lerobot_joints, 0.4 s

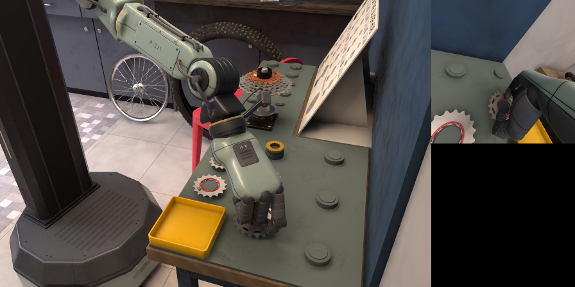R joints 13 46 31 -18 -42 30, 825 -200 12, 2 -1 -100, 84 -55 2, 20, tips 22 29 129, 23 83 130, 8 53 78, -14 51 69. Torso joints 697. Camera 1033 -659 530, -44 69 -57, 85 52 -3
{"j1.pos": 13.1, "j2.pos": 46.4, "j3.pos": 30.6, "j4.pos": -18.5, "j5.pos": -41.9, "j6.pos": 29.9, "grip.pos": 17, "thumb_x.pos": 22.1, "thumb_y.pos": 28.8, "thumb_z.pos": 129.0, "index_x.pos": 22.7, "index_y.pos": 82.7, "index_z.pos": 130.4, "middle_x.pos": 7.7, "middle_y.pos": 53.2, "middle_z.pos": 78.2, "ring_x.pos": -13.7, "ring_y.pos": 50.7, "ring_z.pos": 69.4, "t1.pos": 696.8}

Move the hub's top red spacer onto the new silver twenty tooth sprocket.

{"j1.pos": 13.0, "j2.pos": 46.8, "j3.pos": 29.1, "j4.pos": -18.9, "j5.pos": -41.0, "j6.pos": 30.5, "grip.pos": 16, "thumb_x.pos": 21.9, "thumb_y.pos": 28.9, "thumb_z.pos": 128.3, "index_x.pos": 23.2, "index_y.pos": 81.3, "index_z.pos": 129.9, "middle_x.pos": 7.7, "middle_y.pos": 52.7, "middle_z.pos": 78.9, "ring_x.pos": -13.6, "ring_y.pos": 50.2, "ring_z.pos": 69.6, "t1.pos": 696.7}
